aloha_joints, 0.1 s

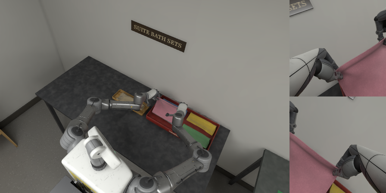R joints 68 41 -86 82 1 -44 99, 843 -109 194, 49 7 -87, 86 13 49, 0, tips 17 42 136, 18 56 136, 7 49 68, -11 47 60. L joints 54 38 -66 78 1 -30 86, 844 104 177, 45 -28 -85, -86 13 -49, 0, tips 17 -42 136, 18 -57 136, 7 -48 68, -11 -47 60. Torso joints 786. Base. Camera -121 -306 1433, 56 32 -77, 55 -83 6
[0.948, 0.662, -1.150, 1.353, 0.025, -0.523, 1.494, 0.00, 0.017, -0.042, 0.136, 0.018, -0.057, 0.136, 0.007, -0.048, 0.068, -0.011, -0.047, 0.060, 1.180, 0.721, -1.503, 1.423, 0.013, -0.759, 1.721, 0.00, 0.017, 0.042, 0.136, 0.018, 0.056, 0.136, 0.007, 0.049, 0.068, -0.011, 0.047, 0.060, 0.786, 0.000, 0.000, 0.000]

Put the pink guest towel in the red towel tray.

[0.946, 0.615, -1.139, 1.254, 0.006, -0.467, 1.488, 0.00, 0.020, -0.070, 0.124, 0.022, -0.033, 0.125, 0.007, -0.048, 0.068, -0.011, -0.047, 0.060, 1.174, 0.681, -1.515, 1.327, -0.015, -0.703, 1.750, 0.00, 0.020, 0.069, 0.125, 0.023, 0.032, 0.125, 0.007, 0.048, 0.068, -0.011, 0.047, 0.060, 0.786, 0.000, 0.000, 0.000]
